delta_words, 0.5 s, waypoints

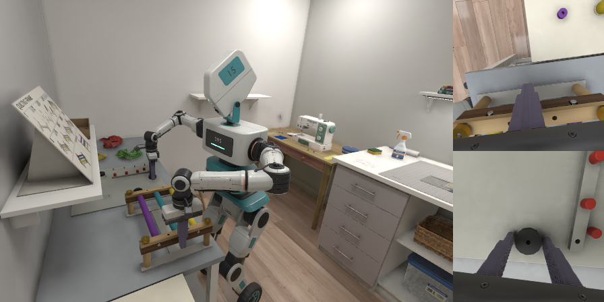R -424 687 1303, 0 100 -1, -43 0 90, 55. L -116 611 653, 0 100 0, -86 0 -51, 0. Base. Camera 709, 2 35 94, 100 -7 0

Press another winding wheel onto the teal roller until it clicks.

R up 22 near 5 tipnear 3 ccw 1 tipright 1 close 18 L right 0 open 1
